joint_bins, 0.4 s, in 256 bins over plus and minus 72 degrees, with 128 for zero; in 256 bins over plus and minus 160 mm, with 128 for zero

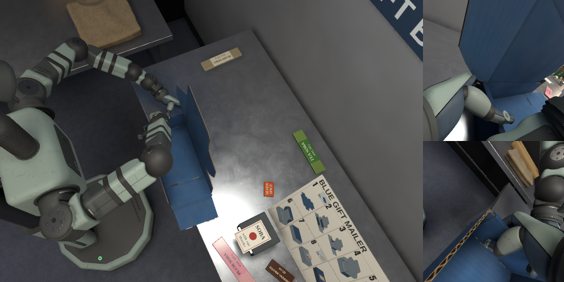R joints 104 -4 48 89 18 -9 -75, 430 107 829, -2 -12 -99, 11 99 -12, 3, tips 13 26 103, 17 42 104, 2 43 104, -10 48 101. L joints 61 50 91 90 8 -22 -27, 518 73 882, -26 -93 -25, -95 20 23, 75, tips 13 4 104, 17 -83 105, 3 -83 105, -11 -84 102. Torso joints 732. Base. Camera 338 -501 2097, 20 33 -92, 90 -43 4

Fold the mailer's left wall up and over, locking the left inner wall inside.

128 127 128 127 128 128 128 0 128 128 128 128 128 128 128 128 128 129 126 127 128 128 128 128 128 128 128 238 128 128 128 128 128 128 128 128 128 128 128 128 128 128 128 128
